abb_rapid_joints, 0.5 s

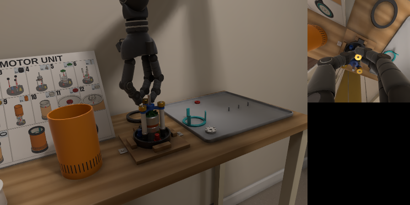R joints 92 26 -114 119 -69 -10 -91, 586 -64 135, 0 -1 -100, 3 -100 1, 7, tips 0 -21 175, 15 -2 172, -15 18 177. Torso joints 912. Base. Camera 163 308 307, 68 -66 -32, -71 -70 -7
MoveAbsJ [91.6,26.3,-114.5,118.9,-68.9,-10.2,-90.9], vmax, fine, tool0;
g_MoveTo 7.0;
Set_thumb [0.0,-21.4,174.8];
Set_index [15.2,-1.8,171.5];
Set_middle [-15.2,18.1,177.2];
Set_torso [911.7];
Set_base [0.0,0.0,0.0];

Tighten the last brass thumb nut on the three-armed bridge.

MoveAbsJ [94.8,24.7,-117.6,119.4,-66.0,-8.4,-131.2], vmax, fine, tool0;
g_MoveTo 1.8;
Set_thumb [0.0,-11.6,172.1];
Set_index [15.2,1.1,174.3];
Set_middle [-15.2,9.7,174.4];
Set_torso [904.0];
Set_base [0.1,0.0,0.0];
